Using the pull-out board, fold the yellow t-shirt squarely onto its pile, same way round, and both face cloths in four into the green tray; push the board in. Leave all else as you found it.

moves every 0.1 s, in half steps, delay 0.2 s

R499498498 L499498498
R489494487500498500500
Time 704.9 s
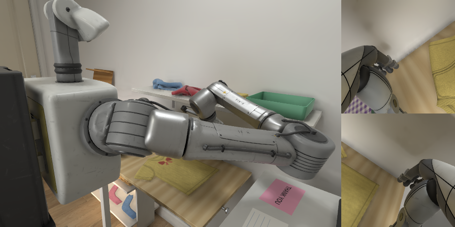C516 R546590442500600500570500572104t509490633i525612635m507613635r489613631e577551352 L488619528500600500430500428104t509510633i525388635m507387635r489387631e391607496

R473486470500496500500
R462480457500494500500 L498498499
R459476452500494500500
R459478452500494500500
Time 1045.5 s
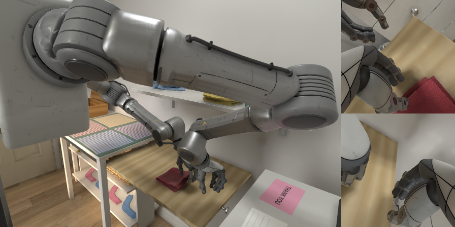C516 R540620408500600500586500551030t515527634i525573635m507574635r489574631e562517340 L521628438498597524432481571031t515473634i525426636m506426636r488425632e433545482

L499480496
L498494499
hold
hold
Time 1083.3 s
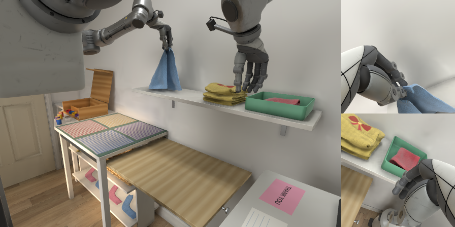C516 R556522396492600505579503562033t515526634i525575635m507576635r488576631e552436298 L497489515521595523446531422000t517456634i526442635m507440636r488447631e396487511

R471528509501498511500e513504530 L475474462514532504500t505461478
R473526509502500509500 L475474462514532504500t505461478
R471526509502500509500 L475476462514532502500t505461478
R471528509502498509500 L476480465514532504500t505461478
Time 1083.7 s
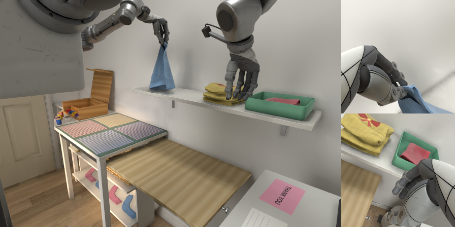C516 R550528398485599506578508562033t515526634i525575635m507576635r488576631e554438302 L492483507525593528429538440000t517456634i526442635m507440636r488447631e388483512

R471528509502498509500 L478486465511530505500t505461478
R473526509502498509500 L481496468509530506500t505461478
R473528508501500511500 L485510469506530510500t505461478
R473528508501500511500 L487518472503528511500t505461478
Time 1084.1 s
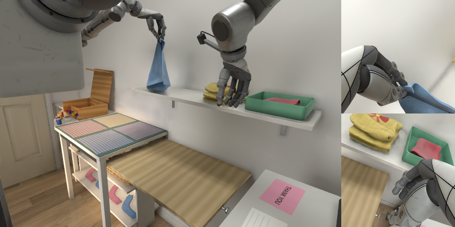C516 R544534401479598507576512563033t515526634i525575635m507576635r488576631e556440307 L488479500529590532417541461000t517456634i527442635m507440636r488447631e380480512

R473528508502500509500 L489522472503528511500t505461478
R473526509502498509500 L489524472503528511500t505461478
R470526511502498509500 L489524472503528513500t505461478
R470524513504500509500 L487524472503528513500t505461478
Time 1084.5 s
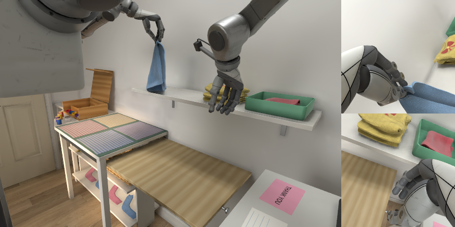C516 R539540402472596507575517564033t515526634i525575635m507576635r488576631e559443311 L486482494529591529408535481000t517456634i527442635m507440636r488447631e374479512

R471524515506500508500 L489526472505530514500t505461478
R471522517508500508500 L489528472503530513500t505461478
R471524517508500508500 L489532470501528513500t505461478
R471524517508500508500e509524527 L490538468499528512500t505461478
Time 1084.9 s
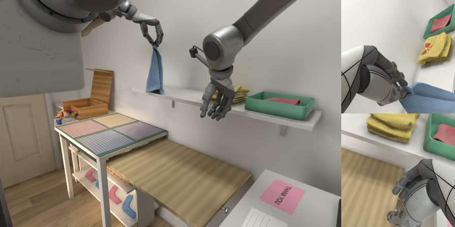C516 R533546406466593510574520565033t515526634i525575635m507576635r488576631e561447316 L484488489526593527404527502000t518456634i527442635m507440636r488447631e370477512

R471522517508500508500e508526527 L492544467498528514500t505461478
R471522517508502508500e508528525 L492548469498528514500t505461478
R471524517508502508500 L492550467496528514500t505461479
R471524517508500508500 L492550467496528514500t505461479
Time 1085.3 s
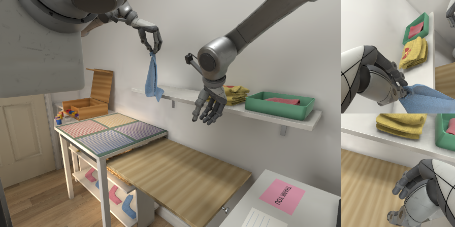C516 R527551410460591515572521566033t515526634i525575635m507576635r488576631e563452321 L482496482522595522404517521000t518456634i527442635m507440636r488447631e369478511

R471524517508500508500 L491552465496528514500t505461479
R471522517509500506500 L491550465495528513500t505462478
R471522517511500507500 L489550464495526513500t505462478
R471522517510500509500 L489550464495524511500t505462478
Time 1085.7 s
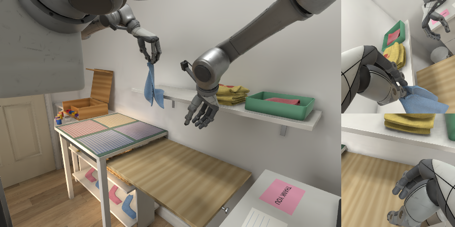C516 R521556414455587520571522567033t515526634i525575635m507576635r488576631e564460325 L480507476517597517409509540000t518455634i527442635m507440636r488447631e370480511

R471524515508500508500 L487550464495522511500t505462479
R471524517508502508500 L485548463493520511500t505462479
R471524517508502508500 L483548463493518511500t505462479
R471524517508500508500 L483548463493518511500t505462479
